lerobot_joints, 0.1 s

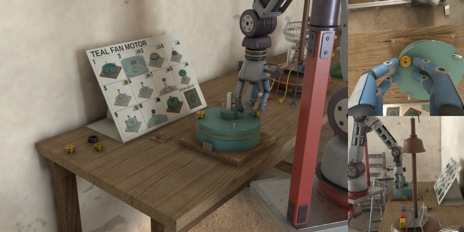R joints -17 7 135 0 37 -103, 655 107 110, 1 0 -100, -50 86 0, 28, tips 18 -22 147, 18 22 147, -18 22 147, -18 -22 146. Torso joints 298. Base. Camera -348 608 530, 90 -23 -38, -26 -97 0
{"j1.pos": -17.4, "j2.pos": 7.3, "j3.pos": 135.0, "j4.pos": 0.0, "j5.pos": 37.3, "j6.pos": -102.8, "grip.pos": 23, "thumb_x.pos": 18.3, "thumb_y.pos": -22.0, "thumb_z.pos": 146.6, "index_x.pos": 18.4, "index_y.pos": 22.4, "index_z.pos": 147.1, "middle_x.pos": -18.4, "middle_y.pos": 21.7, "middle_z.pos": 146.8, "ring_x.pos": -18.4, "ring_y.pos": -21.6, "ring_z.pos": 146.4, "t1.pos": 297.9, "forward.pos": 0.0, "left.pos": 0.0, "turn_left.pos": 0.0}

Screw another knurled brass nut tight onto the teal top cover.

{"j1.pos": -18.9, "j2.pos": 6.7, "j3.pos": 135.7, "j4.pos": -0.4, "j5.pos": 36.9, "j6.pos": -131.0, "grip.pos": 23, "thumb_x.pos": 18.3, "thumb_y.pos": -22.0, "thumb_z.pos": 146.5, "index_x.pos": 18.4, "index_y.pos": 23.0, "index_z.pos": 147.2, "middle_x.pos": -18.4, "middle_y.pos": 21.2, "middle_z.pos": 146.3, "ring_x.pos": -18.4, "ring_y.pos": -21.9, "ring_z.pos": 146.5, "t1.pos": 297.9, "forward.pos": 0.0, "left.pos": 0.0, "turn_left.pos": 0.0}
